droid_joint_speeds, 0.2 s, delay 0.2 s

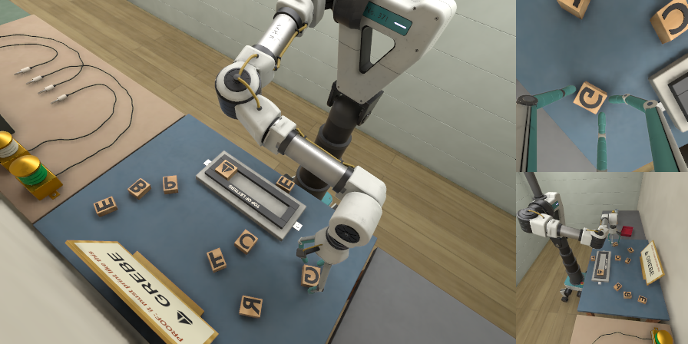R joints 71 -5 -98 91 70 -84 -114, 431 224 25, 0 0 -100, -85 -53 0, 60, tips 0 -65 200, 19 11 200, -19 11 200. Torso joints 444. Base. Camera 760 207 779, -48 -32 -81, -68 73 11

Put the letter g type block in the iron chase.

[0.00, 0.00, 0.00, 0.00, 0.00, 0.00, 0.00, 0.77, 0.000, 0.036, -0.001, -0.020, -0.011, -0.006, 0.023, -0.012, -0.006, 0.000, 0.000, 0.000, 0.00]
